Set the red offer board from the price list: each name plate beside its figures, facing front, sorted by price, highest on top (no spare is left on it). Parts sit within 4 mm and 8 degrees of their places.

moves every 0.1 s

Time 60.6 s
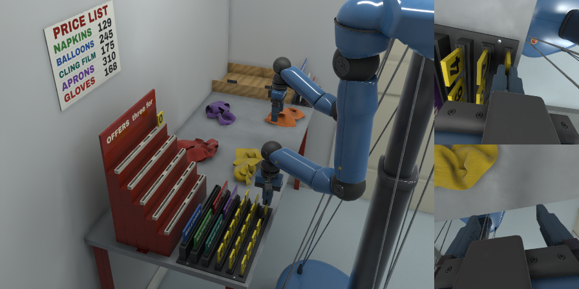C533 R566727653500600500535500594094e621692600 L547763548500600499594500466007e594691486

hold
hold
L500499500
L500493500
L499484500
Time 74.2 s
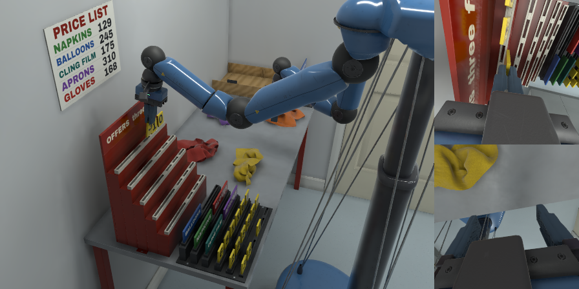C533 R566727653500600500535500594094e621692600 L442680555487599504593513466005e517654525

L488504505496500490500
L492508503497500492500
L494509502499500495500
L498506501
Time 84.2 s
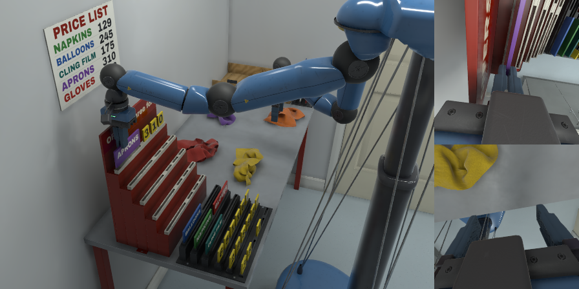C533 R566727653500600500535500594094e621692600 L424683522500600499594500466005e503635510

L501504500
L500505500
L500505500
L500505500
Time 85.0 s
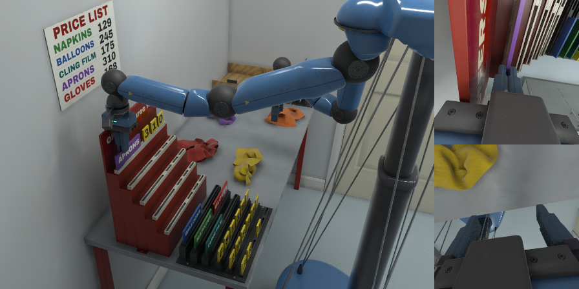C533 R566727653500600500535500594094e621692600 L425687522500600499594500466005e503637510

hold
hold
L500501500500500500513
hold
hold
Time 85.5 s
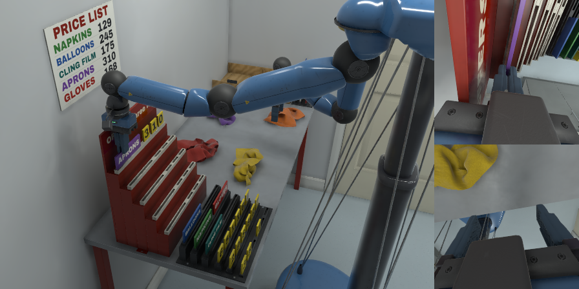C533 R566727653500600500535500594094e621692600 L424688522500600500594500466005e503637510

hold
hold
hold
L501498499
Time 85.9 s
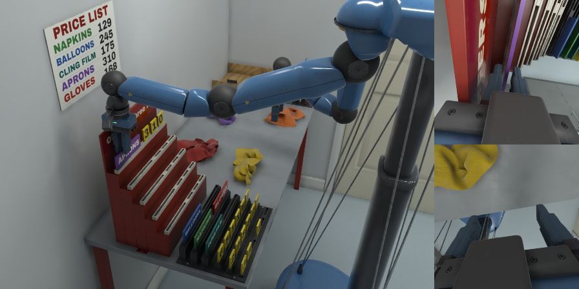C533 R566727653500600500535500594094e621692600 L425688522500600500594500466018e503637510

L501492499
L502486499500500502500
L507485498502500506500
L516491496503500508500
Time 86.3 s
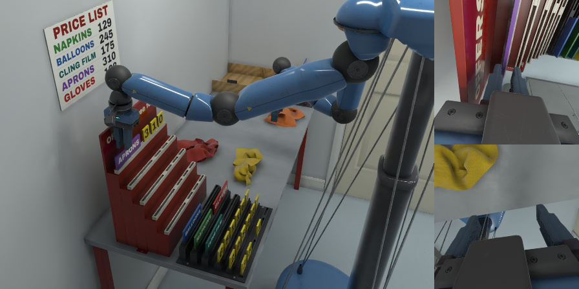C533 R566727653500600500535500594094e621692600 L426683522496600501594504466018e506642509

L526502493503500508500
L534512490503500508500
L539521488503500507500
L542528488502500505500
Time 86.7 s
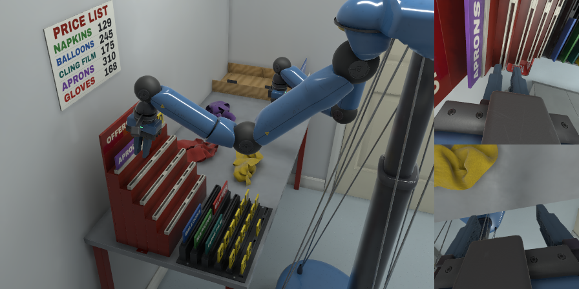C533 R566727653500600500535500594094e621692600 L440688518483598505592517466018e521664505

L543532488501500503500
L542533488
L542535488499500497500
L541536488499500495500
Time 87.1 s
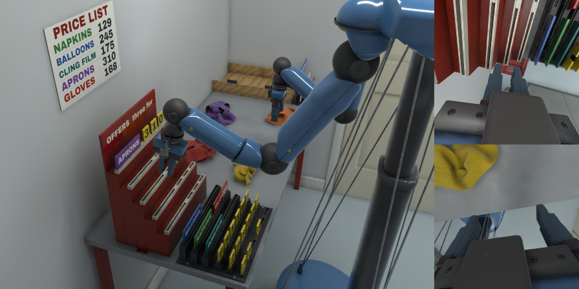C533 R566727653500600500535500594094e621692600 L461704512483598505592518466018e540680502

L540536489498500494500
L540537489497500492500
L540538489497500491500
L540538488497500491500
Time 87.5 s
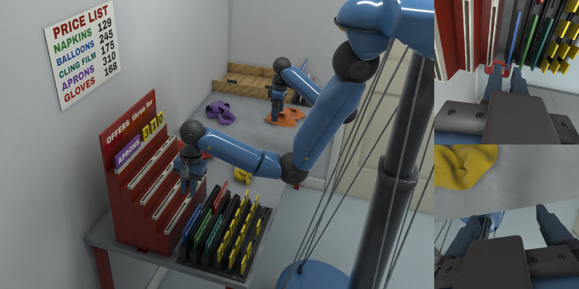C533 R566727653500600500535500594094e621692600 L478721507494600502594506466018e556687500

L539538489498500493500
L538538490498500496500
L538538489
L537538489
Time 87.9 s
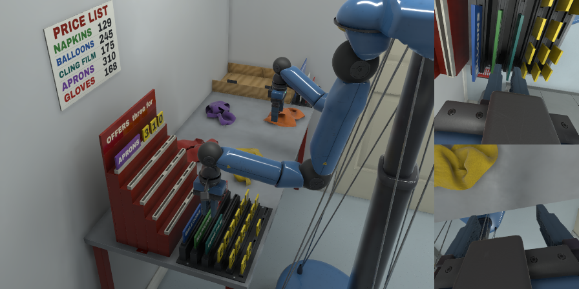C533 R566727653500600500535500594094e621692600 L495738502500600499594500466018e572691498

L534538490
L530536492
L521528494
L512517496
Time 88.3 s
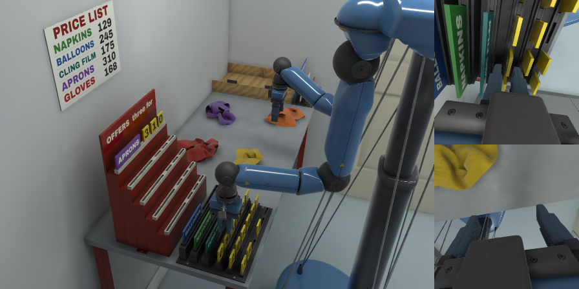C533 R566727653500600500535500594094e621692600 L507752499500600499594500466018e586692497

L505508499
L501503500
hold
hold
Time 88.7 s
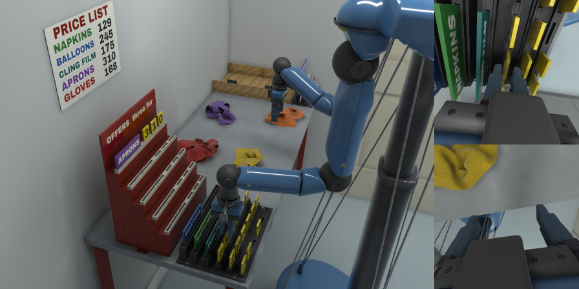C533 R566727653500600500535500594094e621692600 L507754499500600499594500466018e588692497

L501510500
L500520499
L500517499
L500507500501500500500
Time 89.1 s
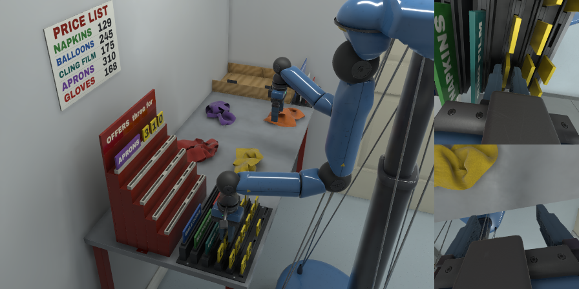C533 R566727653500600500535500594094e621692600 L508760499500600499594500466018e587692497

L500502500
hold
hold
L500499500500500500482
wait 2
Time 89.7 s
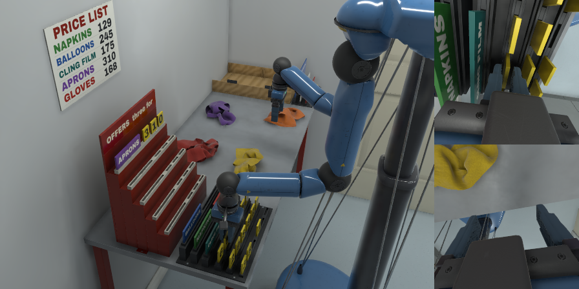C533 R566727653500600500535500594094e621692600 L508760499500600500594500466018e587692497

hold
L500500500
hold
L500499500
L500493500
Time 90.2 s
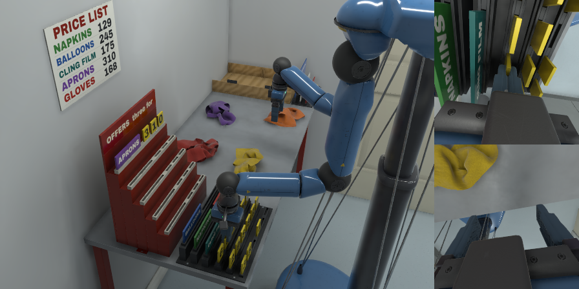C533 R566727653500600500535500594094e621692600 L507760499500600500594500466005e587692497

L500484501
L497471506
L493461512
L487457520
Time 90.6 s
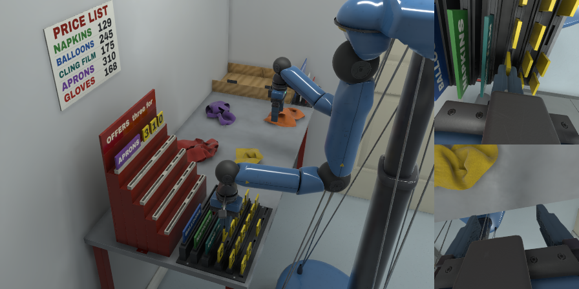C533 R566727653500600500535500594094e621692600 L506750500499600500594501466005e586692497

L482458527
L479461532
L478464535501500501500
L478466536502500504500
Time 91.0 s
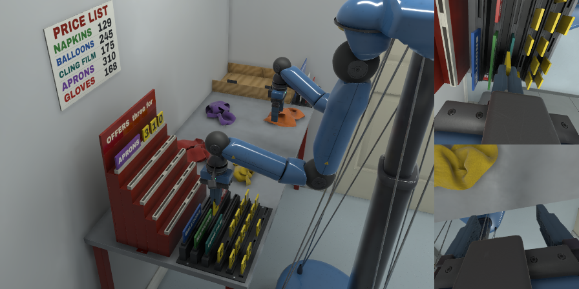C533 R566727653500600500535500594094e621692600 L498732513499600500594501466005e574691499

L478466538503500507500
L477467539503500508500
L476469540503500508500
L476471541503500507500
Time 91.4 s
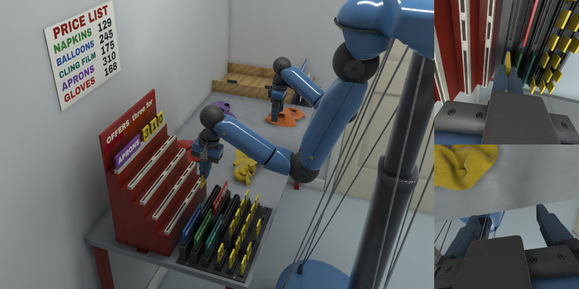C533 R566727653500600500535500594094e621692600 L487716532488599504593513466005e563689505

L475473541503500505500
L474474541502500504500
L473475541
L473477541
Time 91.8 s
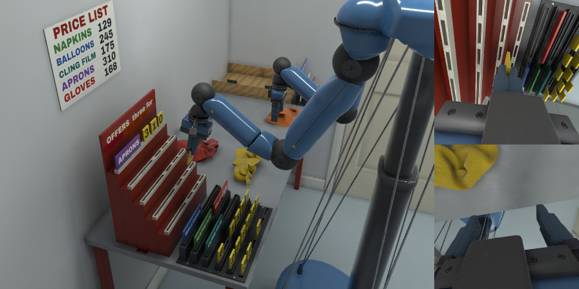C533 R566727653500600500535500594094e621692600 L477706548482598506592519466005e550683515

L473479541500500498500
L473482541499500496500
L472485541498500494500
L474492537497500492500
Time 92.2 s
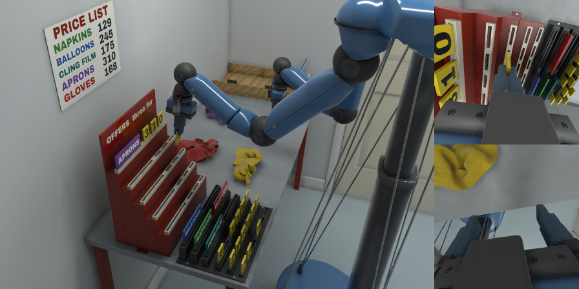C533 R566727653500600500535500594094e621692600 L463697569488599504593513466005e533668528

L477498532497500492500
L485505520498500493500
L492508509499500495500
L497506502
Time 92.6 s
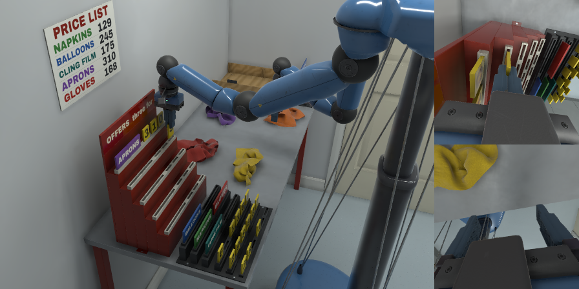C533 R566727653500600500535500594094e621692600 L456698579499600500594501466005e523653536

L500502499500500499500
hold
hold
hold
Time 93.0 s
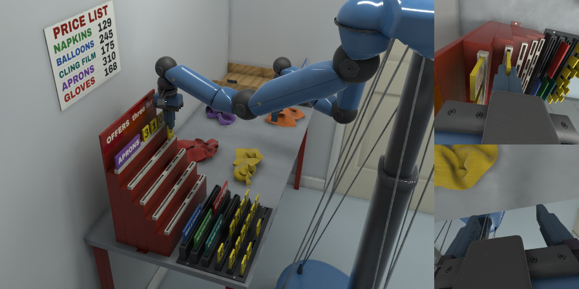C533 R566727653500600500535500594094e621692600 L456699578500600500594500466005e522653537

hold
L501501500
L502503500
L501505500
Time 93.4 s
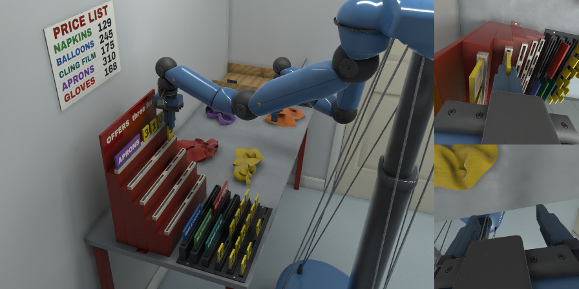C533 R566727653500600500535500594094e621692600 L456699579500600500594500466005e523653537

L500506500
L500505500
L501505500
L501506499
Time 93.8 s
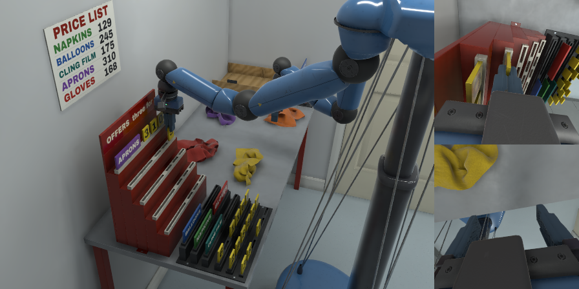C533 R566727653500600500535500594094e621692600 L456702579500600500594500466005e523654536

L500505499
L500503500
hold
hold
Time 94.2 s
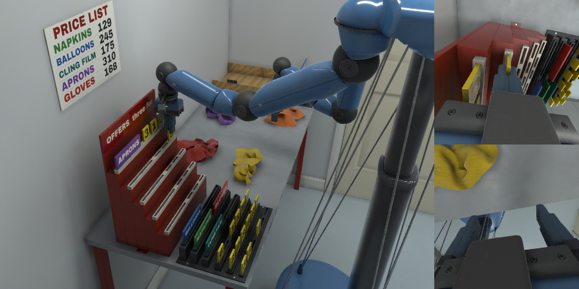C533 R566727653500600500535500594094e621692600 L456704579500600500594500466005e523654536

L500500500500500500513
hold
hold
hold
L500499500
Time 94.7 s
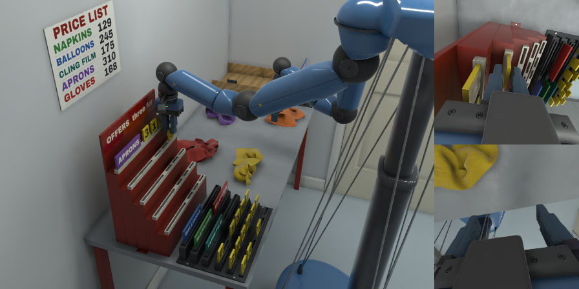C533 R566727653500600500535500594094e621692600 L456704579500600500594500466018e523654536

L501493500
L501486500
L501476499502500504500
L503466499503500510500
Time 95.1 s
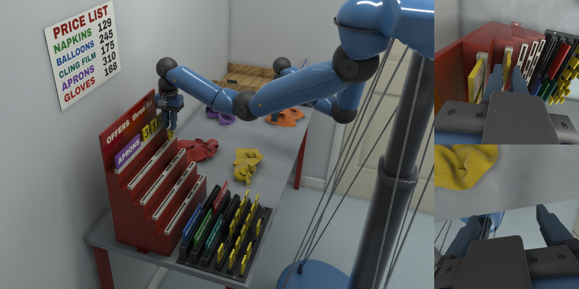C533 R566727653500600500535500594094e621692600 L456699579499600500594501466018e524655536

L510469497504500512500
L516477495504500511500
L525494491503500509500
L534510488502500507500
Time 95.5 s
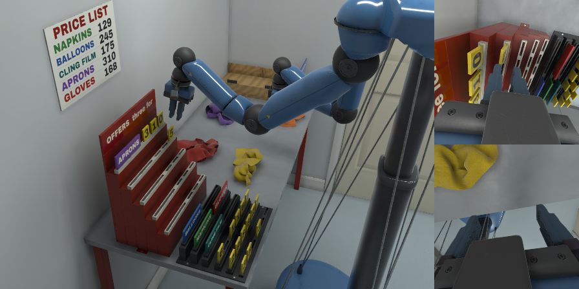C533 R566727653500600500535500594094e621692600 L463688576481598507592520467018e533666532

L538525487
L539533487500500499500
L538538487498500496500
L538540488497500493500
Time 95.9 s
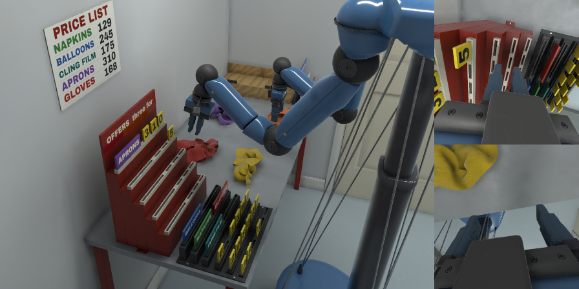C533 R566727653500600500535500594094e621692600 L478699571479598507592522467018e549680524

L537541488497500491500
L536541488497500491500
L535541489497500491500
L535541489497500491500
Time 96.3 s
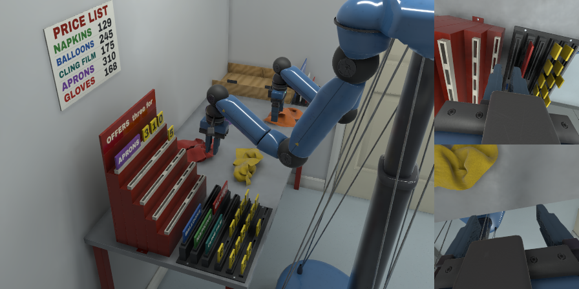C533 R566727653500600500535500594094e621692600 L496720566493600502594507466018e560686517

L536540488497500494500
L536540488498500497500
L536539488
L536539488
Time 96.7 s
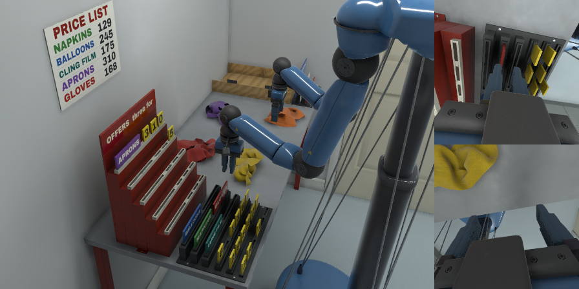C533 R566727653500600500535500594094e621692600 L512738561499600499594500466018e572690509

L534536488
L532533489
L525524492
L517515494
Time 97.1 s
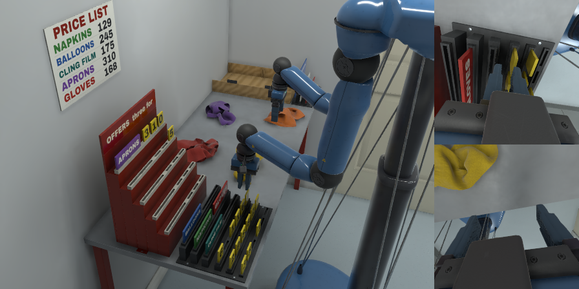C533 R566727653500600500535500594094e621692600 L525751556499600499594500466018e583692500

L508507497
L503503499
hold
hold
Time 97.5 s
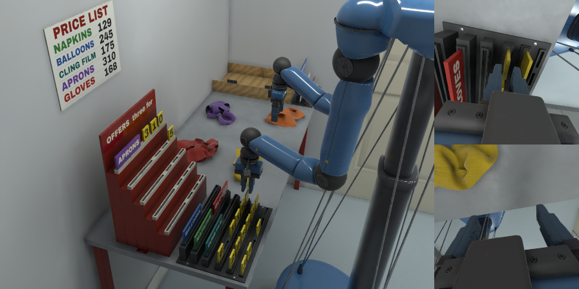C533 R566727653500600500535500594094e621692600 L528754555499600499594501466018e584692498

L500510500
L500519500500500499500
L500515500
L499506500
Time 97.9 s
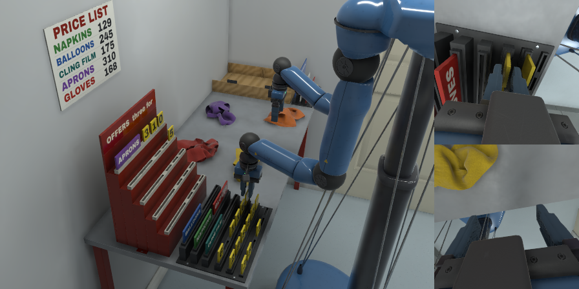C533 R566727653500600500535500594094e621692600 L528760555500600499594500466018e584692499

L500502500
hold
hold
L500499500501500500482
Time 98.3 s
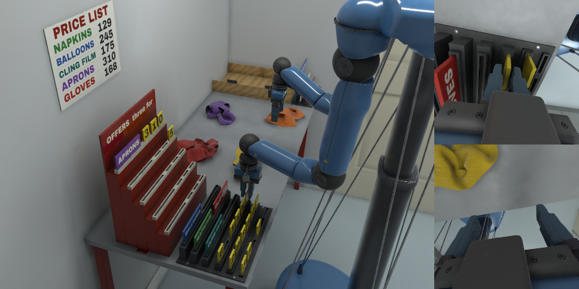C533 R566727653500600500535500594094e621692600 L528760555500600499594500466018e584692499

hold
hold
L500500500
hold
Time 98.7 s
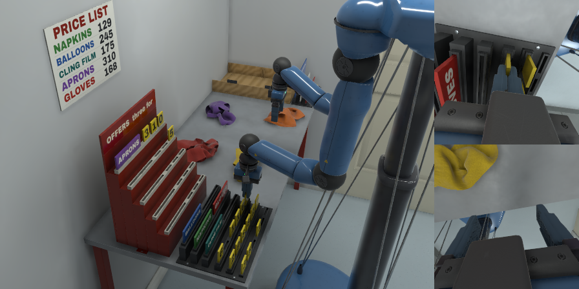C533 R566727653500600500535500594094e621692600 L528760555500600500594500466005e584692499

hold
L500499500
L500493500
L500484500
L496470500
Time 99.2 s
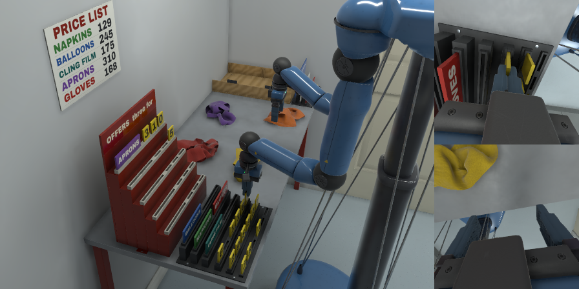C533 R566727653500600500535500594094e621692600 L528757555500600500594500466005e584692499

L491459501
L482454503
L475454504499500500500
L469455504500500503500
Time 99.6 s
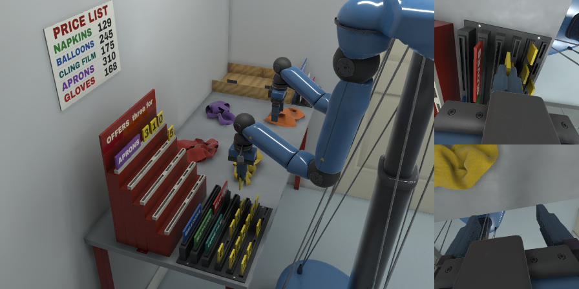C533 R566727653500600500535500594094e621692600 L521737556500600500594500466005e579692503

L465458504501500505500
L462460505502500507500
L459461505503500509500
L458463505503500509500
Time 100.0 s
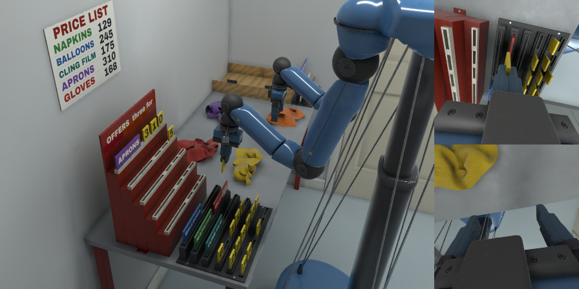C533 R566727653500600500535500594094e621692600 L504719558490599504593511466005e569689510

L456466505503500508500
L455469506502500506500
L454471506502500505500
L452473506
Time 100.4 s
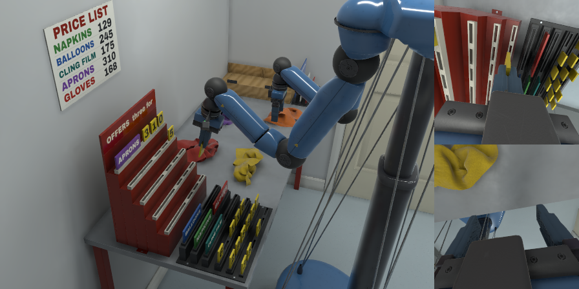C533 R566727653500600500535500594094e621692600 L486707560481598507592520467005e555684517

L452476507500500500500
L452479508498500496500
L452484507497500493500
L456492507497500490500
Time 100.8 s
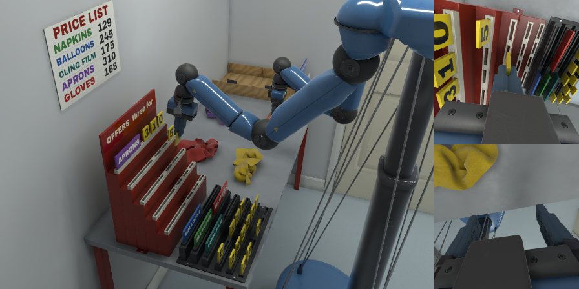C533 R566727653500600500535500594094e621692600 L462696564486599505593515466005e534670525

L464500506496500489500
L478506504497500492500
L490508502498500495500
L498506500
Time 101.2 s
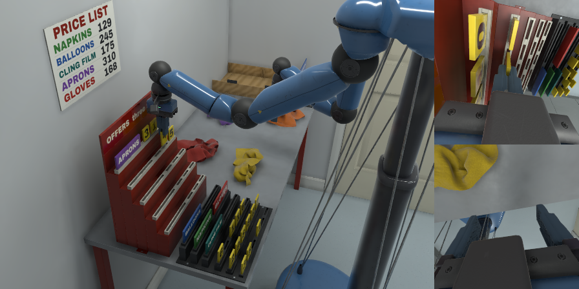C533 R565727653500600500535500594094e621692600 L451698566499600500594501466005e521656530

hold
hold
hold
L500501501
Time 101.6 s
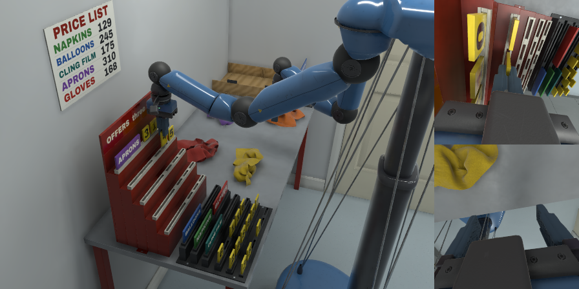C533 R566727653500600500535500594094e621692600 L451698565499600500594501466005e521656530

L500503502
L501504502
L501504501
L501504500
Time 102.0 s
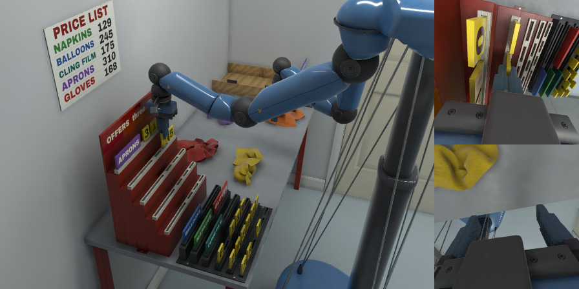C533 R566727653500600500535500594094e621692600 L451700566499600500594501466005e521656530

L501505499
L500506499
L500505500
L500505500
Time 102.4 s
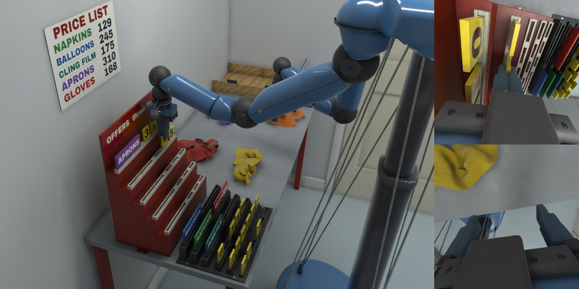C533 R566727653500600500535500594094e621692600 L451702566499600500594500466005e522656530

L500505500
L500503500
hold
hold
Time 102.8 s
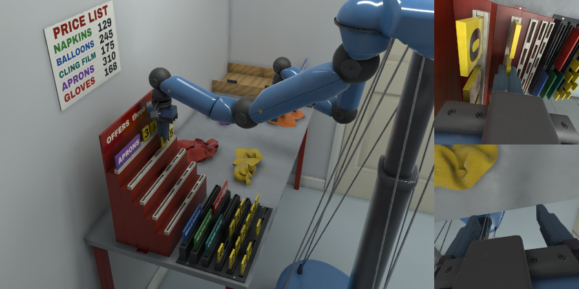C533 R566727653500600500535500594094e621692600 L451704566499600500594501466005e522657530

L500500500500500500513
hold
hold
hold
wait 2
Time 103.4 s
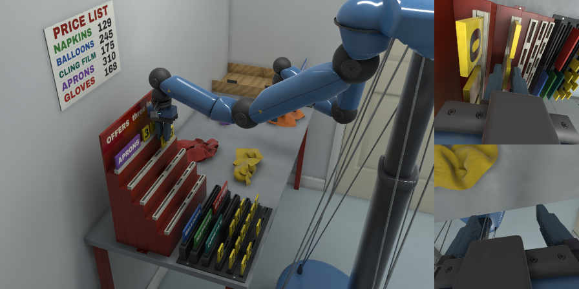C533 R566727653500600500535500594094e621692600 L451704566499600500594500466018e522657530

hold
L500494500
L500486500
L501475499502500504500
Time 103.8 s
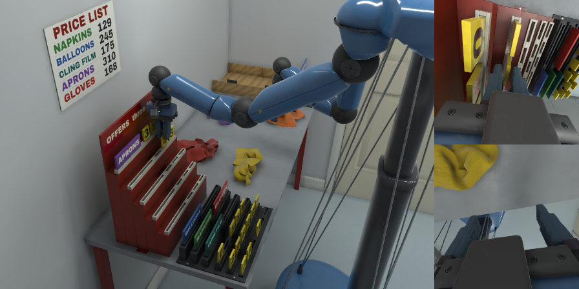C533 R566727653500600500535500594094e621692600 L451701566499600500594501466018e521656530

L502465497504500509500
L506463492505500513500
L510465487505500516500
L514473480505500516500
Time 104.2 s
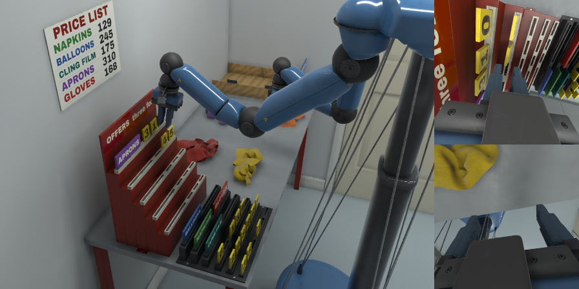C533 R566727653500600500535500594094e621692600 L453687564484599506593517466018e528665526

L518482475505500515500
L523494468505500512500
L527504461504500509500
L529513458502500506500
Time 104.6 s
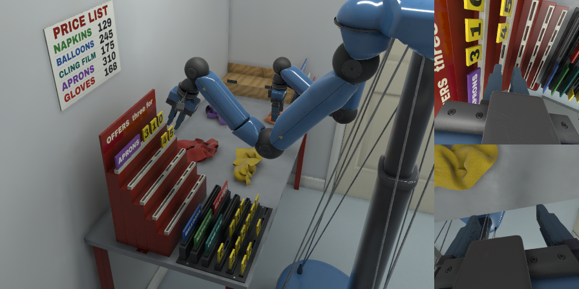C533 R566727653500600500535500594094e621692600 L462681552464592513587539468018e542678516

L530519458
L529523459499500499500
L528526460498500496500
L527529462498500495500
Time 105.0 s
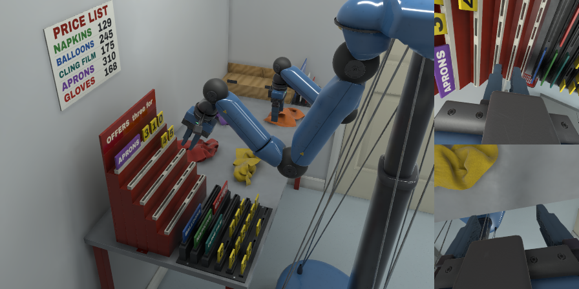C533 R566727653500600500535500594094e621692600 L475690534461591514586541469018e558687505

L526531463498500494500
L526533463497500492500
L526534463496499491500
L526535465496499491500
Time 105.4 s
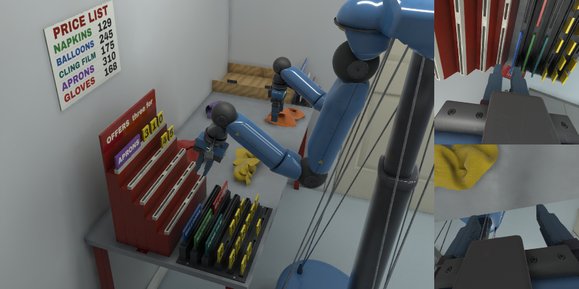C533 R566727653500600500535500594094e621692600 L488706515472596510590529467018e571691499

L525537466496500491500
L524538466496500490500
L523538467496500490500
L522539469496500490500
